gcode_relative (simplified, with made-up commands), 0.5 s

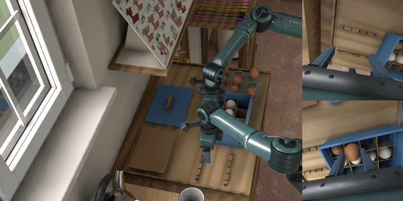R 527 -70 113, 0 0 -100, -20 -98 0, 40. L 539 144 140, 0 0 -100, -19 -98 0, 86. Base. Camera 513 1111 1428, 15 -68 -72, -99 -10 -11

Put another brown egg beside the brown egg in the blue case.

T1 G91 G1 X0.3 Y0.1 Z-39.5 A0.0 B0.0 C0.0 S36.9
